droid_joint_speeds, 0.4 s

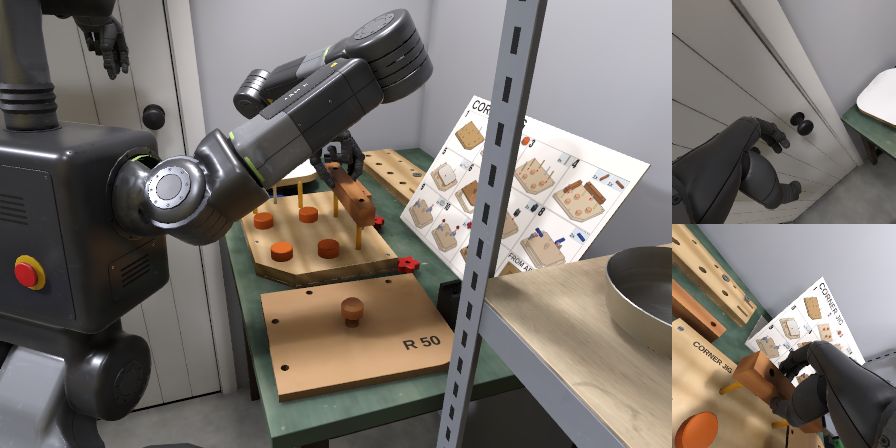R joints 143 44 -128 128 -99 112 -60, 398 -324 131, -11 -35 -93, 56 -80 23, 25, tips 15 26 124, 24 65 125, 6 67 125, -10 43 57, -20 38 53. L joints 157 40 -108 110 102 -97 87, 419 182 304, 0 0 -100, -90 -43 0, 49, tips 15 -15 124, 23 -78 125, 6 -79 125, -10 -40 66, -22 -39 60. Torso joints 209. Base. Camera -436 -577 492, 84 27 -47, 30 -95 1

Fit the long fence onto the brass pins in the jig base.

[-0.06, -0.05, 0.00, -0.11, 0.08, 0.01, -0.08, 0.89, 0.000, 0.000, 0.000, 0.000, 0.000, 0.000, 0.000, 0.000, 0.000, 0.000, 0.000, 0.000, 0.000, 0.000, 0.000, 0.00, 0.00, 0.00, 0.00, 0.00, 0.00, 0.00, 0.50, 0.000, 0.000, 0.000, 0.000, 0.000, 0.000, 0.000, 0.000, 0.000, 0.000, 0.000, 0.000, 0.000, 0.000, 0.000, 0.000, 0.000, 0.000, 0.000]
